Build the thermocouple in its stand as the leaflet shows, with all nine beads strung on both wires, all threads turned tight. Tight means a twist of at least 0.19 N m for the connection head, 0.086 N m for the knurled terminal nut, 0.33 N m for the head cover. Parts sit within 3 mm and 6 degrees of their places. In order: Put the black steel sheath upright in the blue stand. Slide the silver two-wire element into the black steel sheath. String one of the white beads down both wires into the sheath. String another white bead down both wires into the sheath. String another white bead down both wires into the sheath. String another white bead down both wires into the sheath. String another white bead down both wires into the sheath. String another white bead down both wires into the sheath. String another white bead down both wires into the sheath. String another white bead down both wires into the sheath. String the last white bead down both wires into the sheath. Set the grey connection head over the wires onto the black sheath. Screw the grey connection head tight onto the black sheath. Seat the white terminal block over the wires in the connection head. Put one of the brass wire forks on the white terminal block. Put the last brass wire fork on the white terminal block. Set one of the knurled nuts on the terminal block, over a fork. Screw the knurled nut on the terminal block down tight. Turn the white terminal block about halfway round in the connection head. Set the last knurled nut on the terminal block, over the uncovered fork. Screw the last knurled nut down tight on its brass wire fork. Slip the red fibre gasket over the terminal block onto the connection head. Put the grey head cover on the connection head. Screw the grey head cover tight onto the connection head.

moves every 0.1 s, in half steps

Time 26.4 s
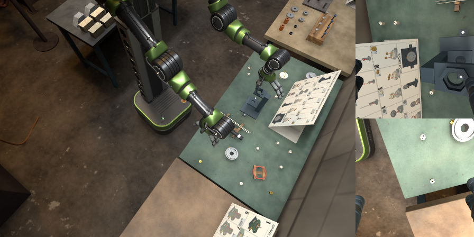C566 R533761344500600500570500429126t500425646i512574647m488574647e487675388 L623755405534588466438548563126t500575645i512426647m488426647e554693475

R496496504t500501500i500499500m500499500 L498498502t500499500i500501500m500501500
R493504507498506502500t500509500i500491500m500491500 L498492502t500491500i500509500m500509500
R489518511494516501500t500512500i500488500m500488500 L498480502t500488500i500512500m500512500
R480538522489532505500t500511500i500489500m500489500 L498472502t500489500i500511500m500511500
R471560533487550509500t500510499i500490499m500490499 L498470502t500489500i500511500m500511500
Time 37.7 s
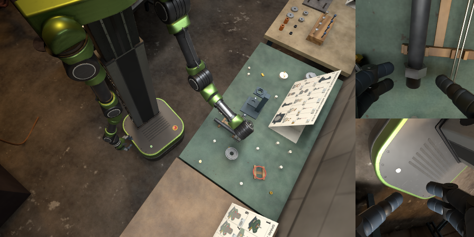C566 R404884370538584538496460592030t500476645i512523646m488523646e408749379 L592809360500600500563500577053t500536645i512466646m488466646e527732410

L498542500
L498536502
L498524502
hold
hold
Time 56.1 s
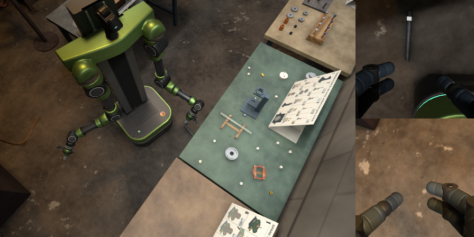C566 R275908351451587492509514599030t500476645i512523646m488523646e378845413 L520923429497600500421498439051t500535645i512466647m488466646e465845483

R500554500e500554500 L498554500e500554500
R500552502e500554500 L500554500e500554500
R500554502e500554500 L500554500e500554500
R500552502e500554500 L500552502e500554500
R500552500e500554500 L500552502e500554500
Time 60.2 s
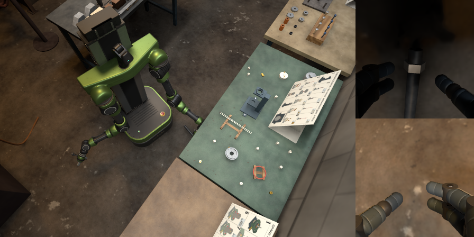C566 R275965351451587492509514599030t500476645i512523646m488523646e378903413 L538992416500600500422500437051t500535645i512466647m488466646e486899469

hold
hold
L502500500
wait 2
L500510500
L500522502500498500500
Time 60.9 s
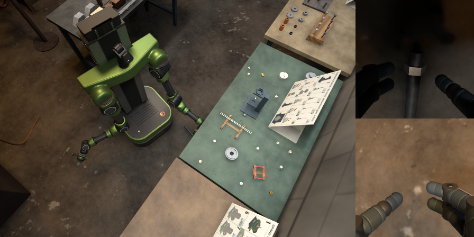C566 R275965351451587492509514599030t500476645i512523646m488523646e378903413 L538992416500600500422500437051t500535645i512466647m488466646e487899469

L500532502
L500536502
L500538502
L500536500
L498532500
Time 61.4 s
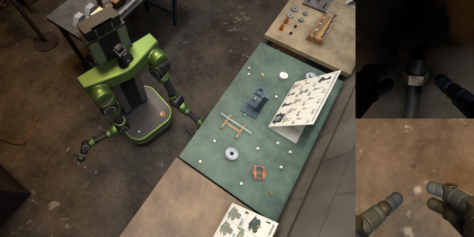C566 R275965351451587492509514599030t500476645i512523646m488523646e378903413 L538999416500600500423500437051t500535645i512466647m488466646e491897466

L500526500
L500518500
hold
hold
Lt500496500i500505500m500504500
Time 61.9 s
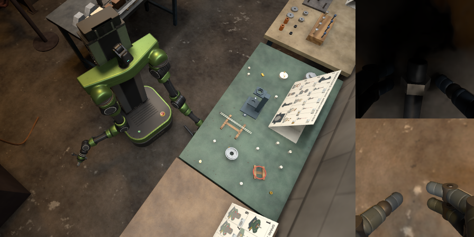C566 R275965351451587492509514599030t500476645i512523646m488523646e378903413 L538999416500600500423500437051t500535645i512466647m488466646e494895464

Lt500495500m500505500
Li500505500
Lt500495500i500506500m500505500
Lt500495500i500506500m500505500
Lt500495500i500506500m500505500
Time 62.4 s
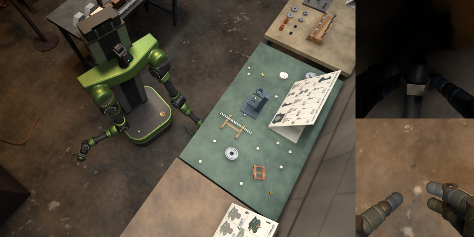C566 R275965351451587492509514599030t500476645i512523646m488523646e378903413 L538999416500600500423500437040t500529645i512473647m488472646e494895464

Lt500495500i500506500m500505500
Lt500501500i500506500m500505500
Li500506500m500505500
Li500506500m500499500
Li500506500m500499500
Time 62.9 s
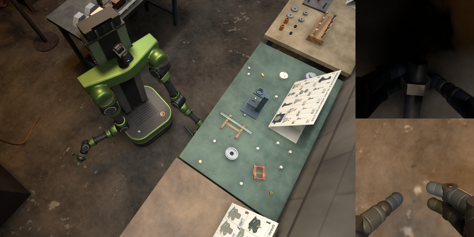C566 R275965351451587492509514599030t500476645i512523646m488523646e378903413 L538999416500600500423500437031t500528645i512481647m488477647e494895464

Li500506499
Li500507499
Li500507499
Lt500494499i500505498m500504499
Lt500484495i500511495m500512496
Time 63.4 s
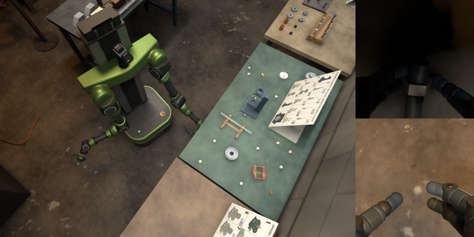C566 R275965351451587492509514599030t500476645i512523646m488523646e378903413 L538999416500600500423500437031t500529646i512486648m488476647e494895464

Lt500480493i500514493m500515495
Lt500485495i500512495m500510497
Lt500486495i500513494m500512496
hold
Li500513495
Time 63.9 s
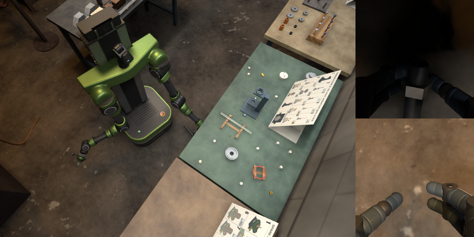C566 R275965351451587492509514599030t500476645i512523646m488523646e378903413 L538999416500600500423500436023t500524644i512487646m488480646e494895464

hold
Lt500484495i500515494m500513496
Lt500485495i500514494m500512496
Lt500486496i500513495m500511497
Lt500485495i500514494m500512496
Lt500483494i500516493m500514495
Lt500480492i500518492m500516494
L502496498t500479492m500517494
Lt500478492i500519492
Lm500517493
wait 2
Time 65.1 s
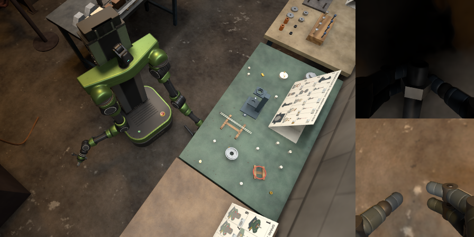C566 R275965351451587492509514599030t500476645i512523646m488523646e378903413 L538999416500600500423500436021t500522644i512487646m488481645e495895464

Lt500489496i500510496m500509497
Lt500501500i500500501m500500501
Lt500502500i500498500m500498500
Lt500502500i500497500m500497500
Lt500503500i500496499m500497499
Lt500508501i500488500m500492500
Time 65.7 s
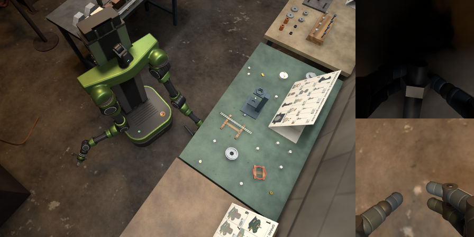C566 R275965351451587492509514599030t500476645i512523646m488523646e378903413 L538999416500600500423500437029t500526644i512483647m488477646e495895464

Lt500510501i500483499m500491500
Li500482499m500490500
Lt500502501i500492500m500496500
Lt500497500i500499500
L496500504i500503501
